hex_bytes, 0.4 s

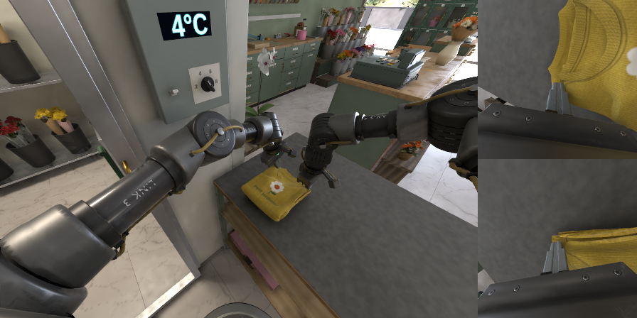R 276 539 425, 16 98 13, -74 21 -64, 0. L 172 540 540, 32 93 18, -71 36 -61, 0. Base. Camera 1400, 0 68 73, 100 0 0

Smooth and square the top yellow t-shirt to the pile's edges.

7F17C0819800800800FDB80D7C18238587F7808FF6800800800
